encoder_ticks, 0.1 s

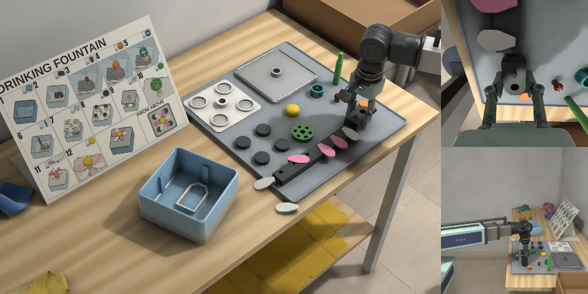R joints 63 88 51 56 0 -88 -68, 304 -507 37, 0 0 -100, 8 -100 0, 39. Torso joints 596. Base. Camera 1320 125 1109, -45 -52 -72, -76 65 0
2770,3048,51,56,2048,1049,1275,39,596,0,0,2048

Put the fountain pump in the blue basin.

2768,3063,51,56,2048,1034,1276,29,596,0,0,2048
